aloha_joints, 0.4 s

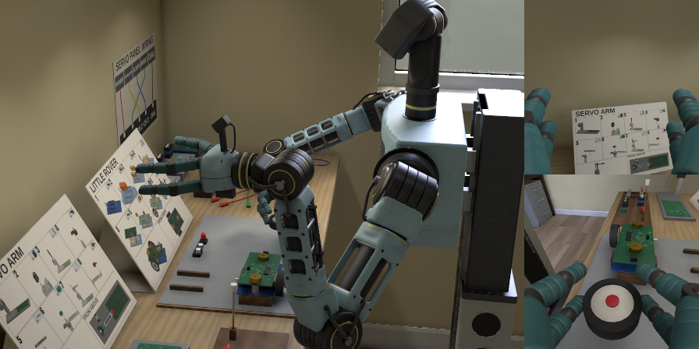R joints 35 74 -60 89 147 -80 -22, 371 -255 120, -19 91 -37, 98 20 -1, 46, tips 19 -31 131, 19 31 131, -19 35 131, -19 -34 131. L joints 24 29 38 136 58 -85 88, 471 371 486, 98 -19 -7, -19 -98 3, 112, tips 19 66 131, 19 -66 131, -19 -66 131, -19 66 131. Torso joints 678. Base. Camera 81 1598 980, 17 -91 -37, -98 -18 0
[0.424, 0.508, 0.667, 2.368, 1.011, -1.490, 1.542, 1.00, 0.019, 0.066, 0.131, 0.019, -0.066, 0.131, -0.019, -0.066, 0.131, -0.019, 0.066, 0.131, 0.604, 1.295, -1.047, 1.550, 2.561, -1.390, -0.378, 0.41, 0.019, -0.031, 0.131, 0.019, 0.031, 0.131, -0.019, 0.035, 0.131, -0.019, -0.034, 0.131, 0.678, 0.000, 0.000, 0.000]

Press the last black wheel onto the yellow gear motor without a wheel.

[0.425, 0.509, 0.664, 2.366, 1.010, -1.490, 1.543, 1.00, 0.019, 0.066, 0.131, 0.019, -0.066, 0.131, -0.019, -0.066, 0.131, -0.019, 0.066, 0.131, 0.667, 1.468, -1.048, 2.097, 2.070, -0.769, 0.446, 0.41, 0.019, -0.031, 0.131, 0.019, 0.031, 0.132, -0.019, 0.021, 0.129, -0.019, -0.020, 0.129, 0.678, 0.000, 0.000, 0.000]
